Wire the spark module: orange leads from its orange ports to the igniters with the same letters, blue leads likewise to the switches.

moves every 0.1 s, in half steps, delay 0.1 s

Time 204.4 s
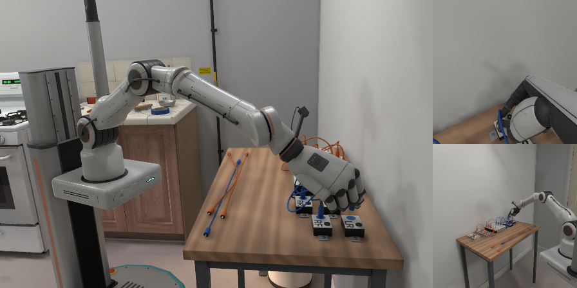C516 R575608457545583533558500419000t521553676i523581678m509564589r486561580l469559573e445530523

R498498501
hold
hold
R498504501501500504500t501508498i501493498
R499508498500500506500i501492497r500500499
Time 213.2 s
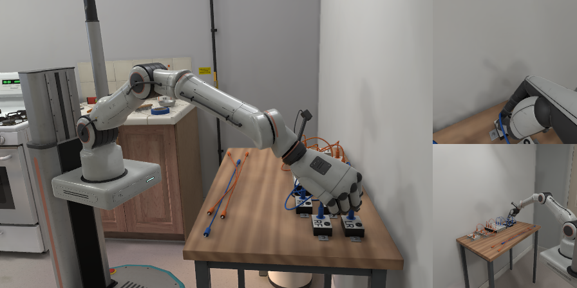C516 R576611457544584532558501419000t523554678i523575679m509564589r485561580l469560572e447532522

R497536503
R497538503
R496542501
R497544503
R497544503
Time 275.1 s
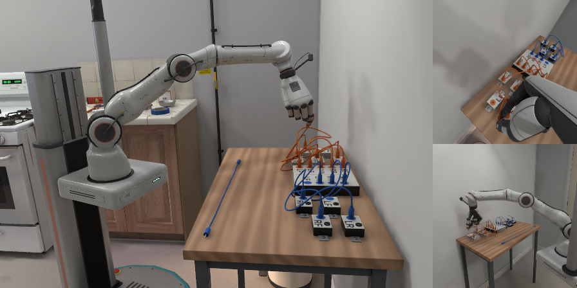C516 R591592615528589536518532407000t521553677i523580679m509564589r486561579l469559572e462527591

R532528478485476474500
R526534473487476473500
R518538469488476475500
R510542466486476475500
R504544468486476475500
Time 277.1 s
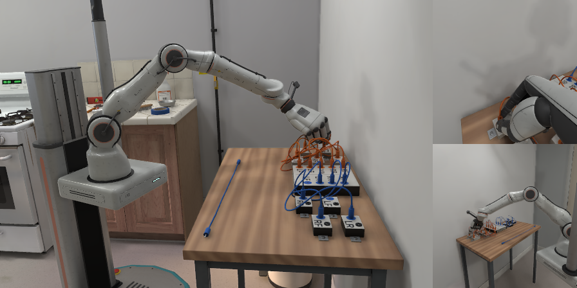C516 R600611604543585531557501418000t521552677i523579679m509564589r486561579l469559572e457519585

R497512499t502514496i503485495
R496518500501500502500t502516495i503483494
R495520498t502518494i503481493
Rt501520493i503480492
Rt501520493i503479492
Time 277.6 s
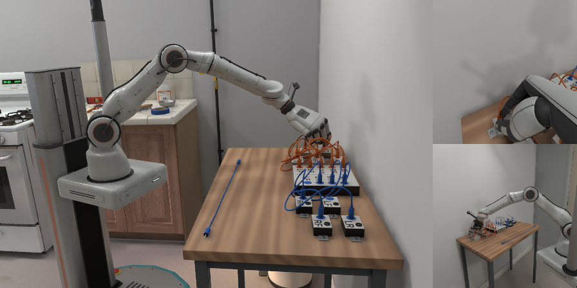C516 R600612604543585532557501418000t522553677i523579679m509564589r486561579l469559572e457520585

hold
hold
Rt502530489i505470487m500500501
R496514500t502532487i506467485
R496516500t502533487i505466485
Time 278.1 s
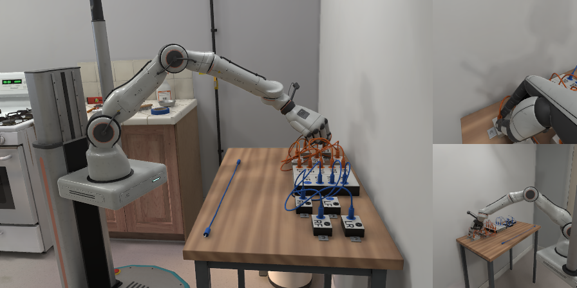C516 R600612604543585532557502418000t523553677i526579679m509564589r486561579l469559572e457520585

R496518500
R496522500m500500499
R496524500
R496526500
R496528500
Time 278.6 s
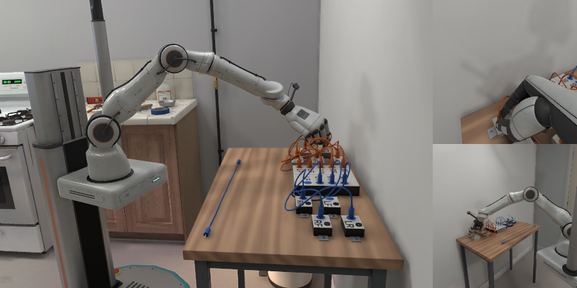C516 R600613604543584532557501418000t522554677i524579679m509564589r486561579l469559572e458520585

R495532498
R496528500
R495528498
hold
R496522500
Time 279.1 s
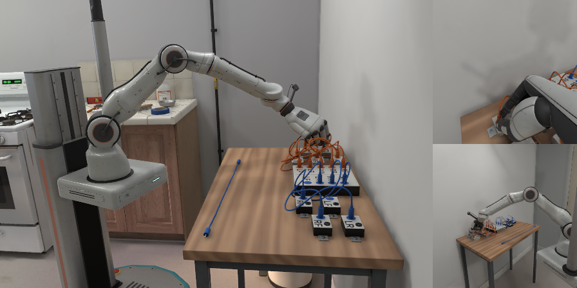C516 R600614604544584532557501418000t522553677i524578679m509564589r486561579l469559572e458520585

R496512500499500503500
R496508500
hold
hold
R496506500t503532487i505467485
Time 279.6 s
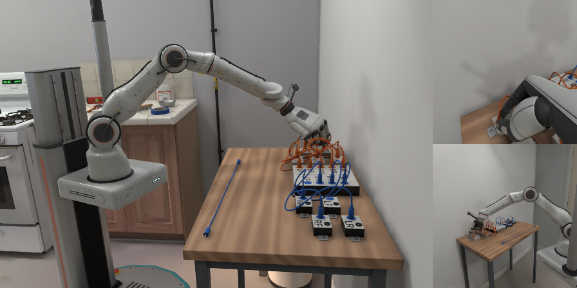C516 R600613604543585531557501418000t522553677i524578679m509564589r486561579l469559572e457520585

Rt502522491i503477490m500498504r500499502l501499502
R497504499t501505498i500496497m500495508r500497508l501497508
R494502496t500494500i499507499m499500510r500495510l500498508
R486492491t500493500i499508499m499500508r500498510l500498505
R476476482t499493500i498508500m500500504r500500506l500500502
R468454470501504502500t500497500i499504500m500500503r500501504l501500502
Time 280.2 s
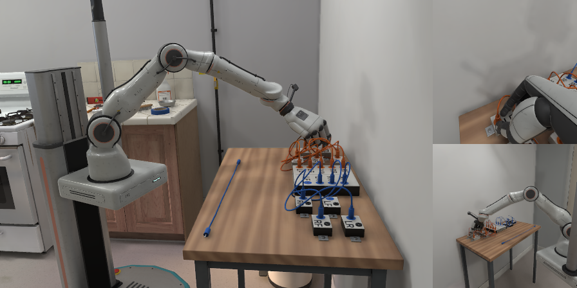C516 R598612602543585531557501418006t521547676i522586677m509562601r486557592l469556580e455517584

R463444457504510505500i499501501m500500503l501500503
R463434446506520510500m500500503l501500503
R462432438508528514500m500500503l501500504
R460440436511532517500i500499500l501499503
R457456435511532517500m500500502l500499501
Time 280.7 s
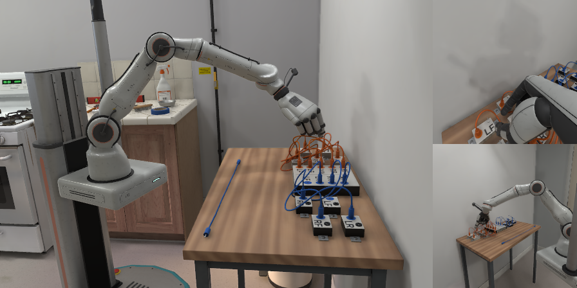C516 R588596587541587528539511409007t521546676i522587678m509562605r486557594l470556585e446508579

R455476442509530518500
R454490449509530518500l500500499
R468498470507520512500
R487498488
hold
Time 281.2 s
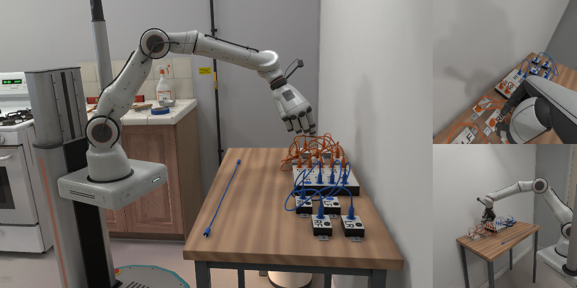C516 R579593577537589527518521404007t521546676i522586678m509561606r486557594l470555585e444506576

hold
hold
R475496480505512507500
R452498461510526515500
R444496456512530519500
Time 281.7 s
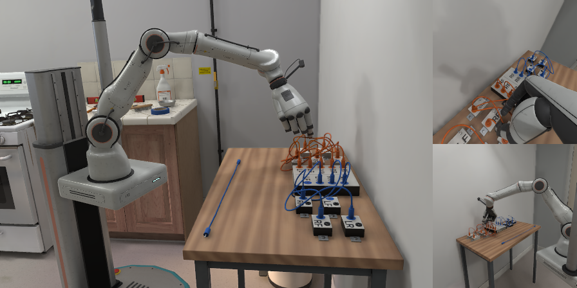C516 R574593572535590527508526404007t522546676i522586678m509561606r486557594l470555585e444505575

R442498463512528519500
R440498468512528519500
R439500471513530521500
R439500477513530521500
R438500480513528521500
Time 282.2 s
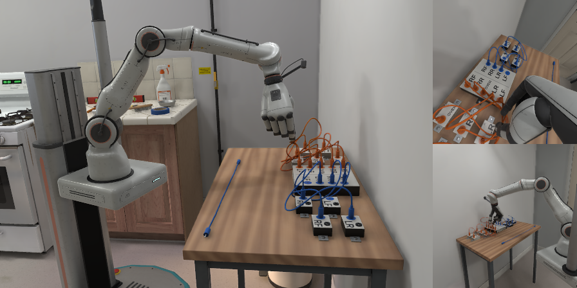C516 R558593565527592529476536410006t522546676i522585678m509561606r486557594l470555585e442504572

R436498485513528521500
R437498487515528522500i500503500
R439500494515528522500i500501500
R439500498515526522500
R441500502515526522500
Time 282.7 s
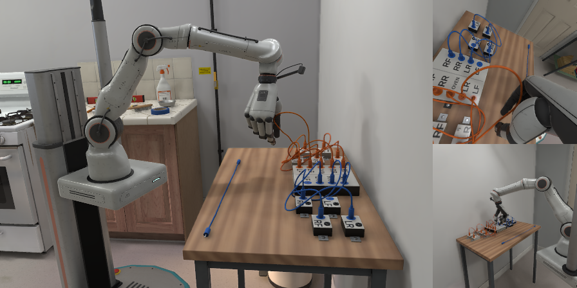C516 R541593563519592535447540425007t522546676i522586678m509562606r486557594l470555585e440503568

R442500506517526521500
R446500511517526521500
R447500513517526521500
R448502516518526523500
R450502520518524523500
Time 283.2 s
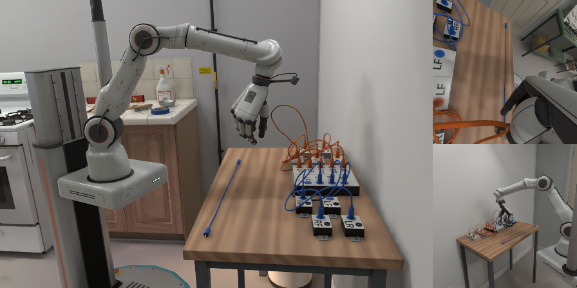C516 R527593566513588545424538448007t522546676i522586678m509562606r486557594l470555585e439502565

R455502522520524522500
R458502523519524520500
R462504524521524520500
R465508527522524522500
R469518525522524522500
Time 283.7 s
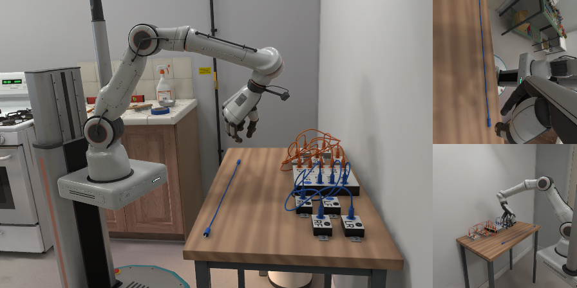C516 R517594574509581558408529474007t522546676i522586678m509562606r486557594l470555585e440503562

R472528528521524520500
R476532527523524519500
R481534527523522519500
R486532525523522519500
R490530523522522517500
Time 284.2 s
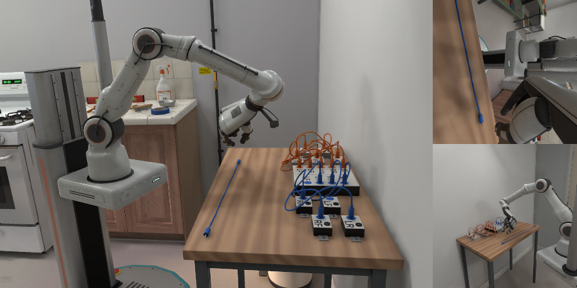C516 R512602583510570571401514500007t522546676i522586678m509562606r486557594l470555585e445507558

R494528522524522516500
R496530521524522516500
R498534516520520513500
R500540511517514510500
R500542504509508507500
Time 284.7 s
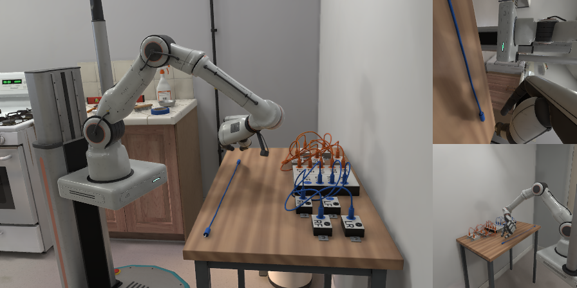C516 R512611589515557581402497520007t522546676i522586678m509562606r486557594l470555585e452514554

R498536501503502501500
R496520501
hold
hold
hold
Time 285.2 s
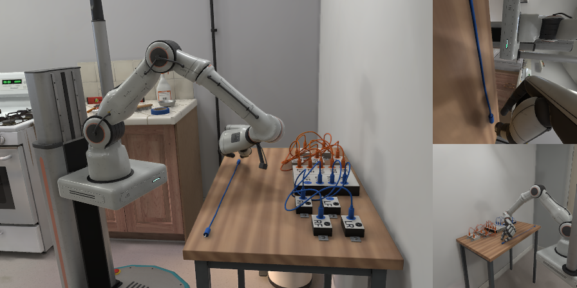C516 R512616589515556582402496520007t522546676i522586678m509562606r486557594l470555585e454516553

R500508500
R503520501498502501500
R502526499
R497522499
R497516499
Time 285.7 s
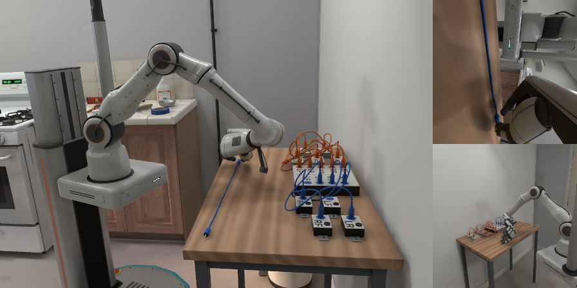C516 R513621589515556581402496521007t522546676i522586678m509562606r486557594l470555585e457519553

R498512501
hold
hold
R498502501t501502501i500497500
Rt501504500i500495500
Rt502504500
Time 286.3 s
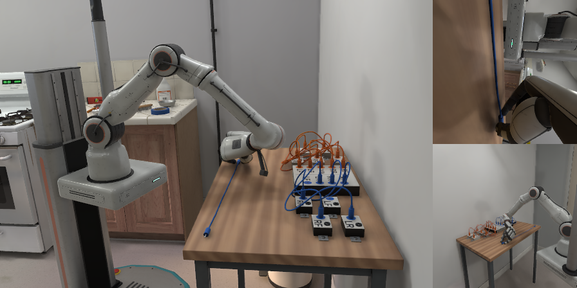C516 R513623589516556581402496521005t520548677i522586679m509562606r486557594l470555585e457519552

R498504501t502506500i501493500
Ri501492499
Rt501505500i501491499
Rt501506500i501489499
Rt502504499i502491498m500500499
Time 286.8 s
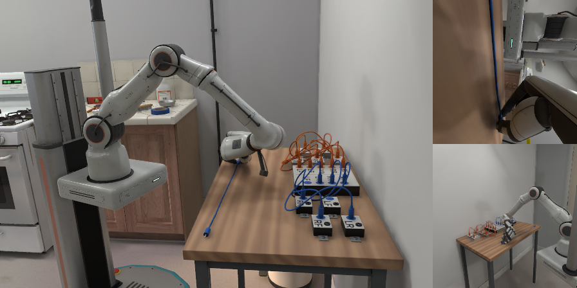C516 R513623589515556581402496521000t520553677i522583680m509562606r486557594l470555585e457520552

Rt502511496i503484494m500500496r500500497l500501497
R498504501499500498500t503518493i504477491m500499495r500500496l501500496
Rt503520493i504475490m500500495r500500496l501501496
Rm500500495r500500496l501501496
Rm500500495r500500496l501501496
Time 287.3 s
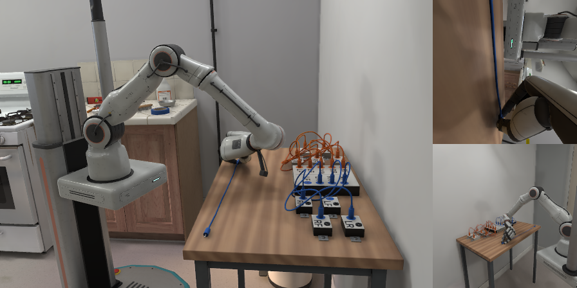C516 R513623589515556582402496521000t520555676i522582679m509562600r486557589l470557580e458520552

Rm500500496r500501496
Rm500500496r500501496l500501497
Rm500500496r499501496l500500497
Rm500500496r499501496l500501497
R497502499t502518494i504476491m500500496l500501497
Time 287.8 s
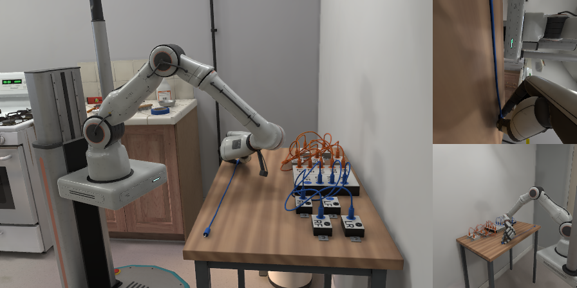C516 R513623589515556582402496521000t520555676i522582679m509562593r486558582l470558575e457520552

R497488499497498497500t502517494i504477492m500501497r500502498
R499470498494496496500t502516494i504478492r500502498l500501498
R503446497488490492500t502516495i503480493m500502498
R506432493481484486500t502511497i503485495r499502498
R508430488476480484500t502509497i502487496
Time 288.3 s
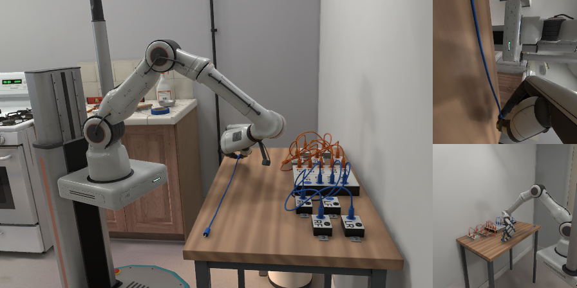C516 R514613588514562578401504514000t520553677i523580679m509564589r486560580l469559572e452513555

R510432483476478484500t502512496i502486495
R515434477476478484500t501514496i502485495r500501500
R517438474476478484500t502515495i503484494
R520444468476478484500t502517495i503482494
R524452463474476484500
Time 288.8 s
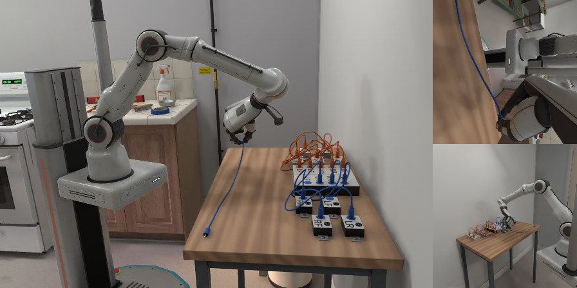C516 R518597581510576564402520491000t521553677i523580679m509564589r486561579l469559572e445507561

R529462458474478483500t502516495i503483494
R531468453476478482500i503482494
R529476450476478482500
R531484449476478482500
R533490448476478484500
